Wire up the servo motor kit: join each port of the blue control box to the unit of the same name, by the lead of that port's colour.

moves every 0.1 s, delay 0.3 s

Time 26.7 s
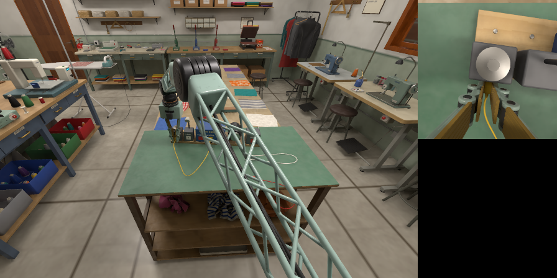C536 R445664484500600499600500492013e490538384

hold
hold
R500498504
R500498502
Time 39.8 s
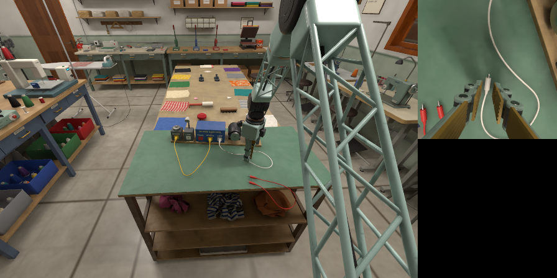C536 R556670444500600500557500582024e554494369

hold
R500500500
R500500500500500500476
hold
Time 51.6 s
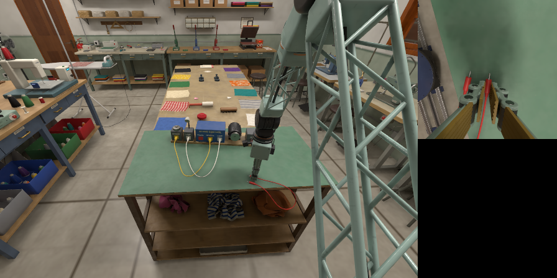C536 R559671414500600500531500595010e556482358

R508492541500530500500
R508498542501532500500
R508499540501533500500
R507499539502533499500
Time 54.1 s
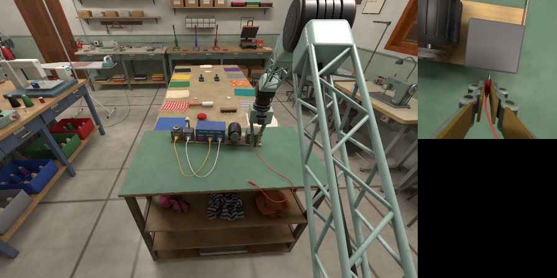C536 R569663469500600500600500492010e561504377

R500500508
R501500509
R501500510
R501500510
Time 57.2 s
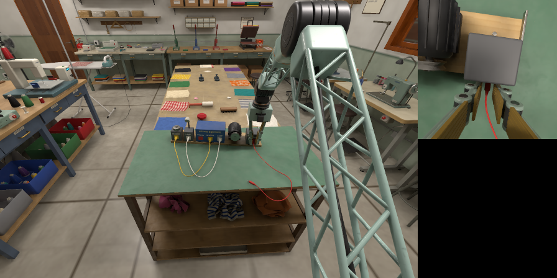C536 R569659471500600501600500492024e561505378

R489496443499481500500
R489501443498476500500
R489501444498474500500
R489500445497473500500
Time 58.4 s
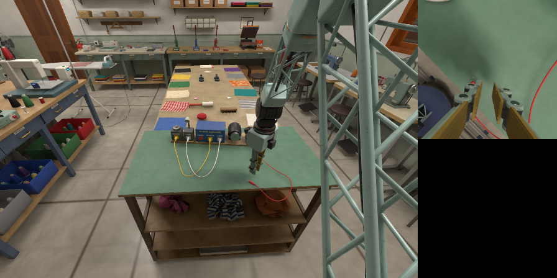C536 R556661408501600502568498573024e554473349

hold
R500500500499500500500
hold
hold
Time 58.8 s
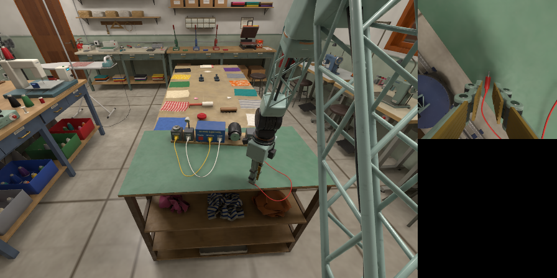C536 R555665402500600501563500577024e554475350

hold
hold
hold
R500499500
hold
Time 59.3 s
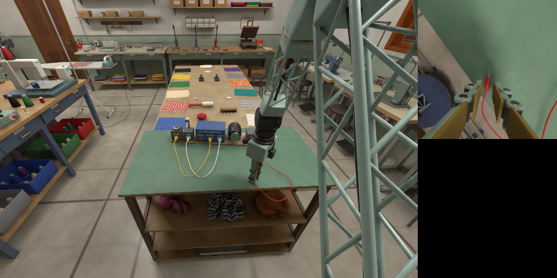C536 R555665402500600500563500577024e554475350

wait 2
R500503500
R500507500
R500513500
R500516500
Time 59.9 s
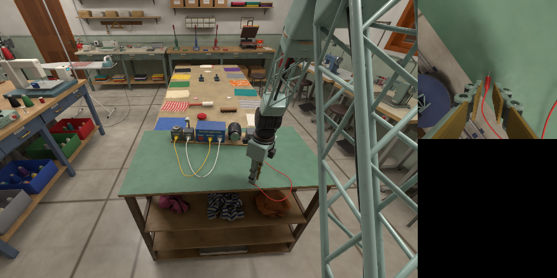C536 R555666402500600500563500577024e554475351

R500514500
R500510500
hold
hold
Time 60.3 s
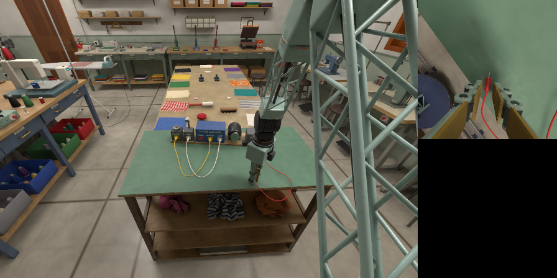C536 R555671402500600500563500577024e554479355

hold
R500501500500500500476
hold
R500500500
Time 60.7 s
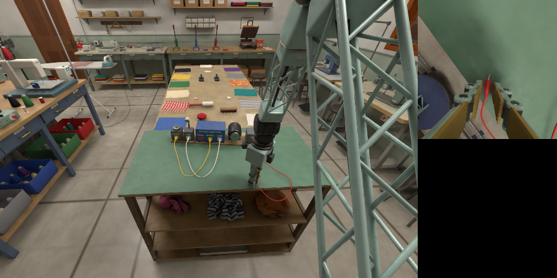C536 R555672402500600500563500577024e554479356

hold
hold
hold
hold
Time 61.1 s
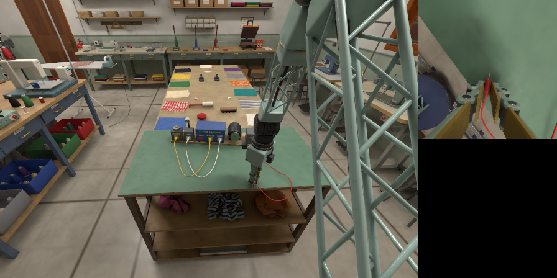C536 R555672402500600500563500577011e554479356

hold
R498493502
R495484504
R490470509500503500500
R484463516500507500500
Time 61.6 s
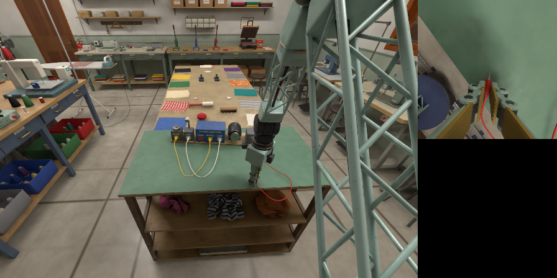C536 R555672402500600500563500577010e554479355

R473468524499510500500
R464481534499512500500
R459494539499514500500
R458499540500515501500
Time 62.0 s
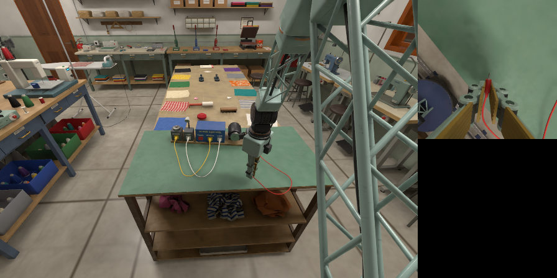C536 R548658409500600501570499572010e549473348

R458501540502516501500
R458501539502517501500
R457501539502518501500
R458501540502518502500
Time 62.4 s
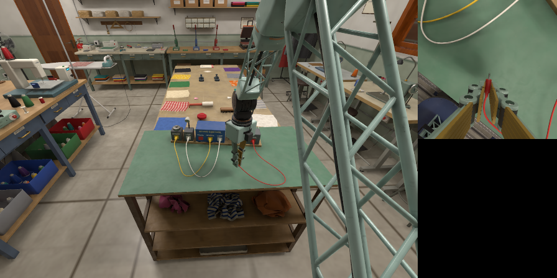C536 R531656425501600498584500555010e538479354

R458501540502517502500
R458501539502517502500
R458501539502517501500
R458501540502516501500
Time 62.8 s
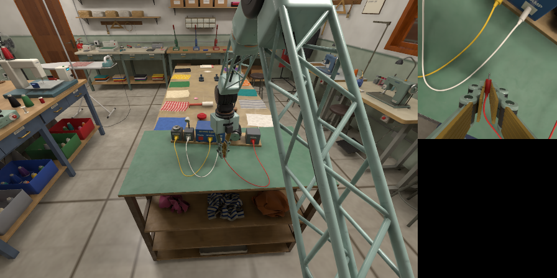C536 R514656442501600498595500531010e528487362

R458502539502515501500
R459503540502514501500
R465508541502512501500
R473514540502510501500
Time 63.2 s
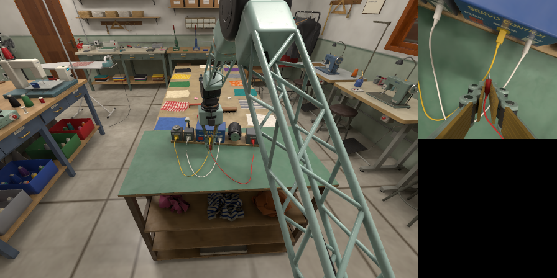C536 R495656460501600498600499505010e519498370

R484517530502506502500
R494514519503503502500
R500508509
hold
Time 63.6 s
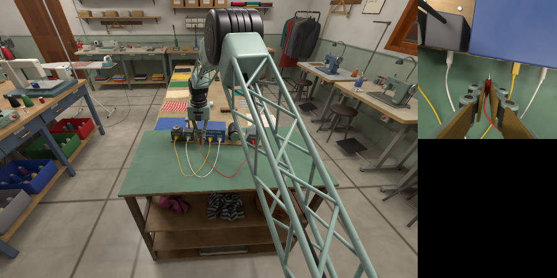C536 R485660473501600497600498493010e512514379

R501501500501500500500
hold
hold
R500500503
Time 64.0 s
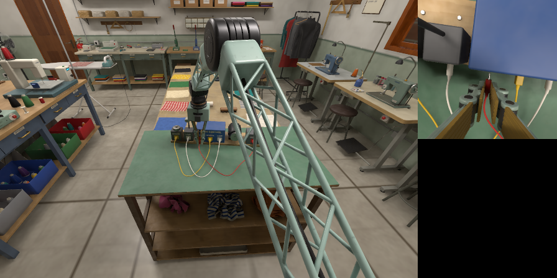C536 R485662476500600500600500492010e512514380

R500500506
R500501508
R501501508
R501500509
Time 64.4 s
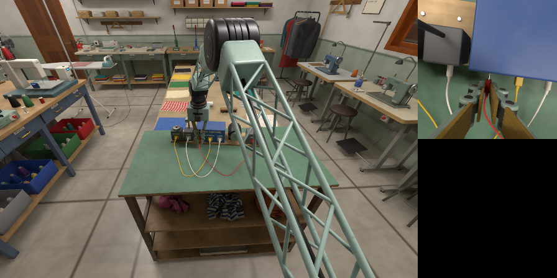C536 R485662477500600500600500492010e512516380

R501499509
R501499510
R501500511
R501500509
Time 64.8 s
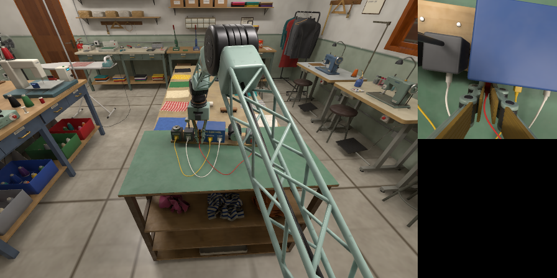C536 R485663480500600499600500492010e513519382

R500500509
R500500503
R500500501
R500500500
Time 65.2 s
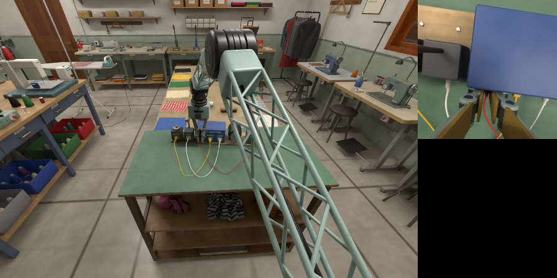C536 R485663482500600498600500492010e513521384

R500499499
hold
hold
R500499499500500500513
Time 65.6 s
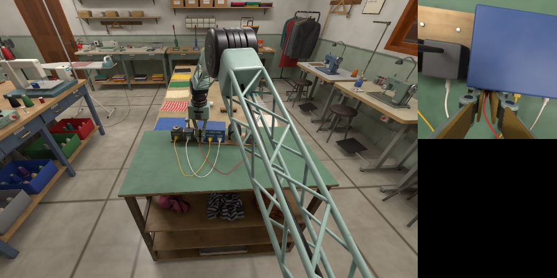C536 R485663482500600500600500492010e513520383

hold
hold
hold
hold
hold
